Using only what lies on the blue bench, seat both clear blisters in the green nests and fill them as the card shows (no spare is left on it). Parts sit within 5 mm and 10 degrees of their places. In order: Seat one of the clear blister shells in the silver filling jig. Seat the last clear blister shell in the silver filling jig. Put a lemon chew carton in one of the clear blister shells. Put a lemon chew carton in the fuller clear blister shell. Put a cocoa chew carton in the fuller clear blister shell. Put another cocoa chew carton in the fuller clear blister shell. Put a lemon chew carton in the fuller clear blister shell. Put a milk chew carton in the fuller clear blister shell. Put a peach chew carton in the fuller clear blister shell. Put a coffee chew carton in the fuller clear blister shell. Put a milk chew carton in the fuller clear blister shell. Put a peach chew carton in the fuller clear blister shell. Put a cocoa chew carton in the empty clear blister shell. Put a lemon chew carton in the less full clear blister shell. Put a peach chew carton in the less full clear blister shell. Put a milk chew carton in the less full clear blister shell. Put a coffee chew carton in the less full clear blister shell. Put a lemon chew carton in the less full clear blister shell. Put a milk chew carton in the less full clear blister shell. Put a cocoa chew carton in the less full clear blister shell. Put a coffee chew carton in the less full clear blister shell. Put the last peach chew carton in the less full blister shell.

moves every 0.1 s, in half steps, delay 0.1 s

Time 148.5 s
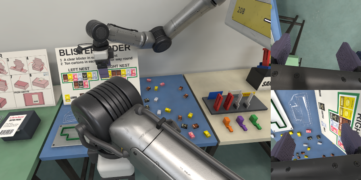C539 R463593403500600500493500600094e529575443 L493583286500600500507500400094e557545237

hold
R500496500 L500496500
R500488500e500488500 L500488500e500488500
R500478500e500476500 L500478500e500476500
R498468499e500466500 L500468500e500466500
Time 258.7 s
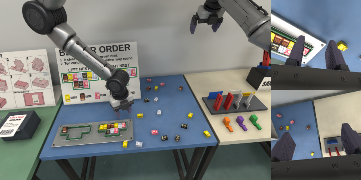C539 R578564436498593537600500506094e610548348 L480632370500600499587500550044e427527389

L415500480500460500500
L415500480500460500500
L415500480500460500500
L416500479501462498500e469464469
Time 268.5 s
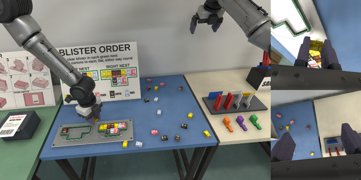C539 R578564436498593537600500506094e610548348 L448631362501600500547500588025e412513371

L429500482500462500500
L428500483500462500500
L429500482500464500500
L436502486502464501500
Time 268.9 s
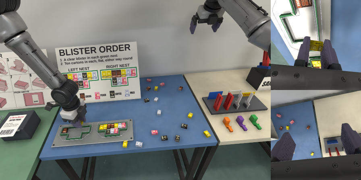C539 R578564436498593537600500506094e610548348 L433631358501600500521500598025e409507365

L448506487502464501500
L464510490500470500500
L475514492500478500500
L487510497500486500500
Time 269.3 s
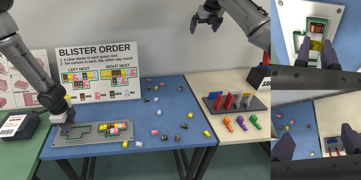C539 R578564436498593537600500506094e610548348 L423633355501600500498500600025e409506360

hold
hold
L499506502
L497512500
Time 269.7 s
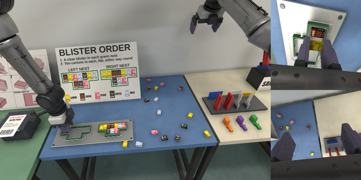C539 R578564436498593537600500506094e610548348 L422634355501600500493500600025e410507359

L499514502
L500510500
L497506500
L496504499500500500510
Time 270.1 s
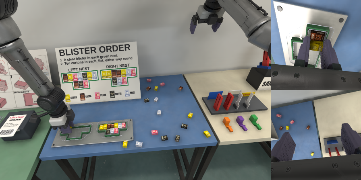C539 R579564436498593537600500506094e610548348 L421636355501600500493500600025e411509359

hold
L500502500
hold
hold
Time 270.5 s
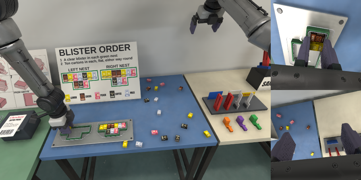C539 R578564436498593537600500506094e610548348 L421637355501600500493500600029e411509359

hold
L500498500
L507490501500492500500
L516482500500482500500
L534480497500472500500e492488504
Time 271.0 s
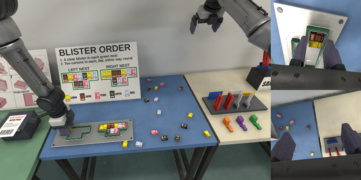C539 R579564436498593537600500506094e610548348 L421636355501600500491500600035e411509359

L552484497500466500500e497494500
L572490498500464500500
L585496496500462500500
L592500494500462500500
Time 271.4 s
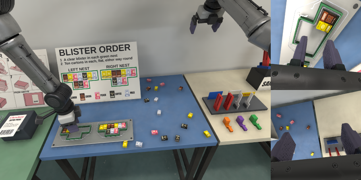C539 R578564436498593538600500506094e610548348 L431632355500600500469500595035e410507358

L593502495500464500500
L592502496500464500500
L590500495500464500500
L590500495500464500500
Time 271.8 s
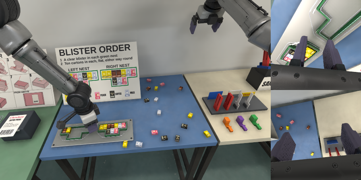C539 R579564436498593537600500506094e610548348 L451633354500600500444500583035e415513353

L592500494500464500500
L593500495501464498500e539536475
L592500496501464498500
L589500497500462500500
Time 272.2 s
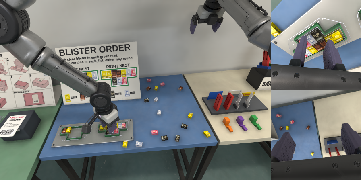C539 R579564436498593537600500506094e610548348 L470632353500600500424500565035e423520348

L592500494500462500500
L593500495500464500500
L592500496500464500500
L590500495500464500500
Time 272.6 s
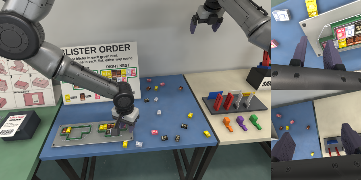C539 R579564436498593537600500506094e610548348 L490632352500600500409500542035e434528340

L588502495500464500500e567530470
L579508496500464500500e566528475
L567512499501464498500
L548516496500470500500
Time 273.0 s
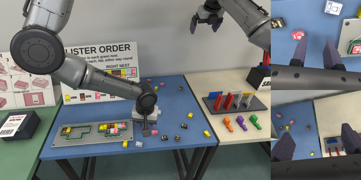C539 R579564436498593537600500506094e610548348 L506633351500600500402500519035e448534334

L531514497500478500500
L514508502500488500500
L504502501
hold
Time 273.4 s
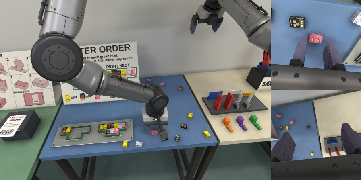C539 R579564436498593537600500506094e610548348 L516636351500600500400500499035e457537330

L500500500
L500502500
L500506497500496500500
L500510494500494500500
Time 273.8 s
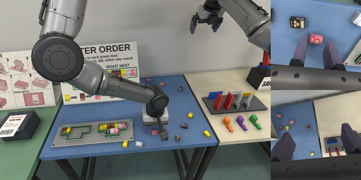C539 R578564436498593537600500506094e610548348 L516636351500600500400500498035e457537330

L500514494500494500500
L500516497500496500500
L500516500
L500514500500498500500
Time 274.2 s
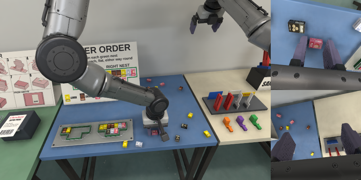C539 R578564436498593537600500506094e610548348 L516639350500600500400500494035e459537330

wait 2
L499500502
L499500502500500500486
hold
L500500500
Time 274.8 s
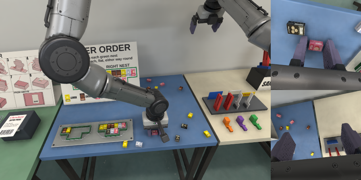C539 R578564436498593537600500506094e610548348 L516641350500600500400500493035e460538330

hold
hold
hold
L500492500500502500495
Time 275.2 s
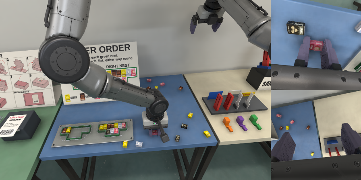C539 R578564436498593537600500506094e610548348 L516641350500600500400500493025e460538330

L500478500500506500500
L490466499500514500500
L476464501500524500500
L455470501500532500500e438480521
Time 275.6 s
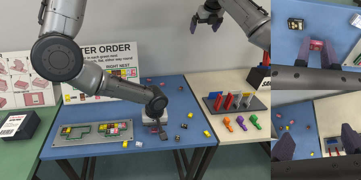C539 R579564436498593537600500506094e610548348 L514635350500600500400500501025e457537330

L434478504500536500500e426476532
L420486505500540500500
L413494507500540500500
L410500505500540500500
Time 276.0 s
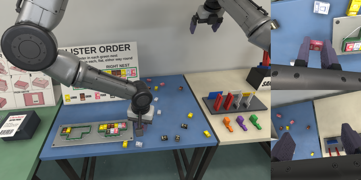C539 R578564436498593537600500506094e610548348 L500631351500600500404500528025e442532335

L408500506500540500500
L408500506500540500500
L410500508500538500500
L410500505500538500500
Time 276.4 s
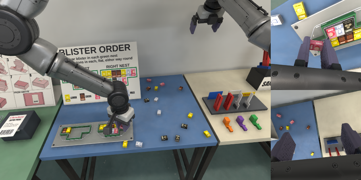C539 R578564436498593537600500506094e610548348 L483631352500600501414500552025e429524343

L410500505500540500500e452464541
L410500505500540500500
L408500506499540502500
L410500505499538502500
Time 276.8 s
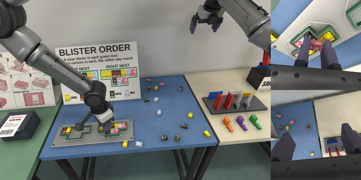C539 R578564436498593538600500506094e610548348 L461631353501600501436500577025e419517350

L408500506500538500500
L408500506500540500500
L408500506500540500500
L417502506500540500500
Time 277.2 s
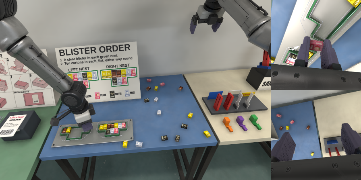C539 R578564436498593537600500506094e610548348 L442631354500600500461500592025e412510356

L426504503500540500500
L442508504500536500500
L459512502499528502500
L477512502500518500500
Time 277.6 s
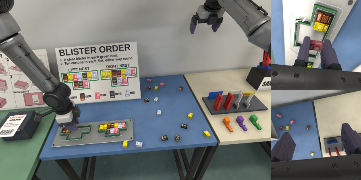C539 R578564436498593537600500506094e610548348 L427632355501600500487500599025e410506359

L493506502500510500500
hold
hold
hold
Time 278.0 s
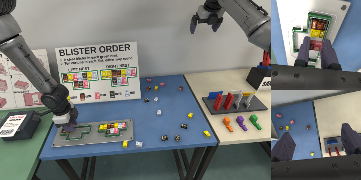C539 R578564436498593537600500506094e610548348 L425634355500600500494500600025e410507360

L500506500
L500512500
L501514498
L501510498
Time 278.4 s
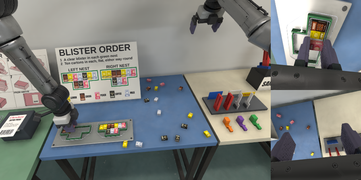C539 R578564436498593537600500506094e610548348 L425635355501600500494500600025e411508360

L497506500
L496504502500500500510
L497504500
hold
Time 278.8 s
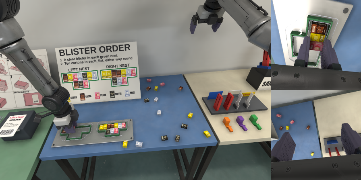C539 R578564436498593537600500506094e610548348 L425637355500600500494500600025e412510360

hold
hold
hold
L502498501
L509490502
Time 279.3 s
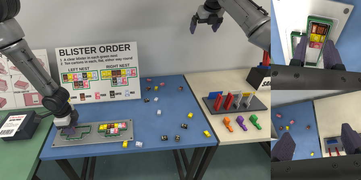C539 R578564436498593537600500506094e610548348 L425637355500600500494500600035e412510360

L517482504500502500500
L538480508500506500500
L561484515500508500500
L585490520500508500500
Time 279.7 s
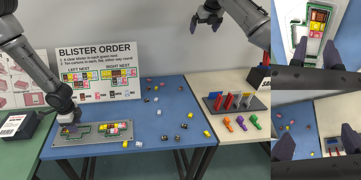C539 R578564436498593537600500506094e610548348 L431633356500600500497500600035e410508361

L598498523500506500500
L606500524500506500500e520536522
L606500524500508500500e525540523
L606500526500508500500
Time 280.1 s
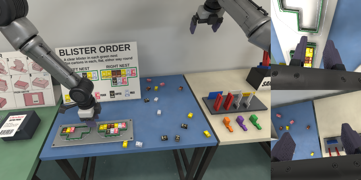C539 R579564436498593537600500506094e610548348 L452632361500600500502500600035e413513365

L607500525500506500500
L607502525501506498500
L606500524500508500500
L606500524500508500500
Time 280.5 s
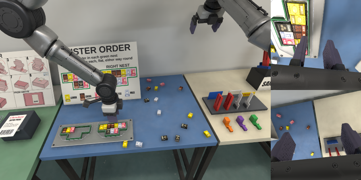C539 R578564436498593537600500506094e610548348 L474633367500600500507500600035e420522368

L606500524500508500500
L606500524500508500500e560550525
L606500524500506500500e563550527
L606500526500506500500
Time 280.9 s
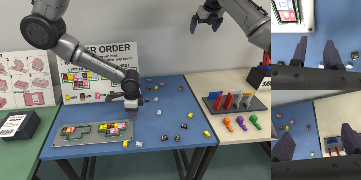C539 R578564436498593537600500506094e610548348 L497632372500600500513500599035e431533372

L603502524500508500500
L593506521500508500500
L578512519500506500500
L557516514500506500500
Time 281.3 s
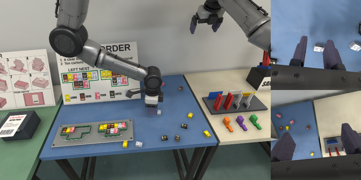C539 R579564436498593537600500506094e610548348 L517633377500600500518500598035e446543377

L536516507
L516510503
hold
hold
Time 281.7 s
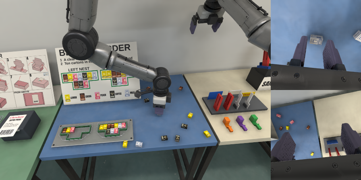C539 R579564436498593537600500506094e610548348 L524636378500600500520500598035e455547378

hold
L500512500
L500522500
L500522500
L500516500
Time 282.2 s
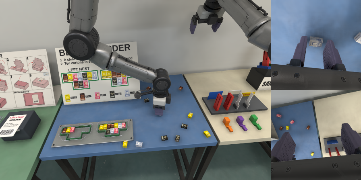C539 R578564436498593537600500506094e610548348 L524638379500600500520500598035e456547378

L500510500
hold
hold
L500500500500498500486
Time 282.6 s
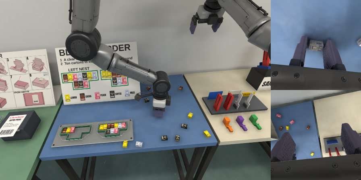C539 R579564436498593537600500506094e610548348 L524641379500600500520500598035e457548378

hold
hold
hold
hold
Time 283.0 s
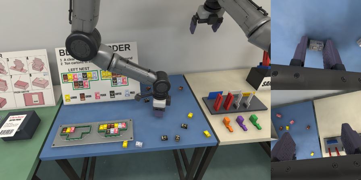C539 R578564436498593537600500506094e610548348 L524641378500600500519500598030e457548378

hold
L500496500
L500484500500500500495
L496470499
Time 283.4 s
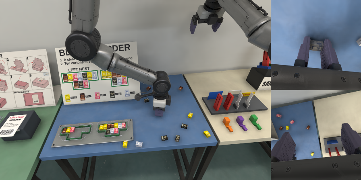C539 R579564436498593537600500506094e610548348 L524640378500600500519500598025e457548378

L480464496500496500500
L458466491500494500500
L432474484500494500500e436468493
L413482479500494500500e428460489
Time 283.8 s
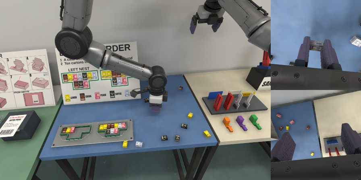C539 R579564436498593537600500506094e610548348 L518633377500600500516500599025e450545377

L402492477500492500500e425454484
L395498472500492500500
L394500474500492500500
L393500475500494500500
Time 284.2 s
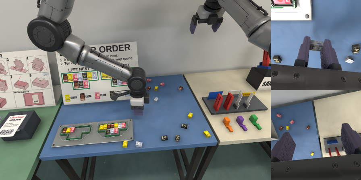C539 R579564436498593537600500506094e610548348 L497631372500600500511500599025e435536373

L393500475500494500500
L393500475500492500500
L393500475500492500500
L393500475500494500500
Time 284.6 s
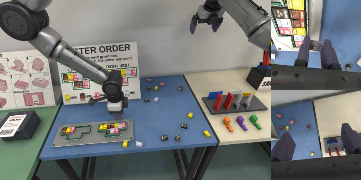C539 R578564436498593537600500506094e610548348 L474631366500600500506500600025e422524369

L394500474500494500500
L394500474500492500500e467454490
L394500474500492500500
L394500476500492500500
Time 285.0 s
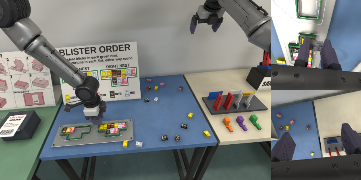C539 R578564436498593537600500506094e610548348 L455631361500600500501500600025e414514365

L406502478500492500500
L422506481500494500500
L443512486500494500500
L464514490
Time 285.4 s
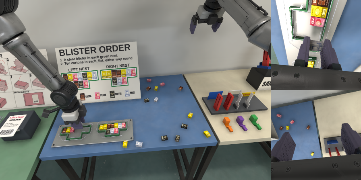C539 R578564436498593537600500506094e610548348 L433632356501600500495500600025e410508362

L483508496
hold
hold
hold
L500508500500498500500
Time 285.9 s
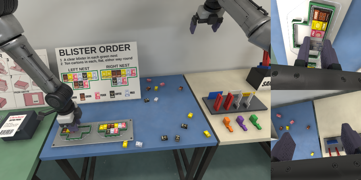C539 R578564436498593537600500506094e610548348 L429634355501600500494500600025e410508361

L500514500
L500514500
L500510500
L497506500
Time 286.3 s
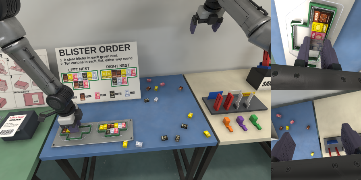C539 R579564436498593537600500506094e610548348 L430636355501600500493500600025e412510360

L494504500500500500510
hold
hold
hold
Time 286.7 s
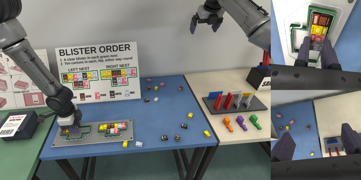C539 R578564436498593537600500506094e610548348 L429637355501600500493500600025e412510360

hold
hold
L501498498
L508492499500502500500
L518484497500506500500
